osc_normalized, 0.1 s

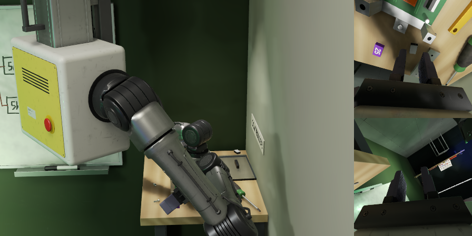R 230 -103 74, -71 36 -61, -65 -67 36, 31. L 413 -19 57, 0 0 -100, 93 -36 0, 27. Base. Camera -624 -1296 884, 56 75 -34, 80 -61 -2

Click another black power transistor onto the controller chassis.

[0.000, 0.000, 0.000, 0.000, 0.000, 0.000, 0.34, 0.000, -0.002, 0.002, 0.000, 0.000, 0.000, 0.43, 0.000, 0.000, 0.000]
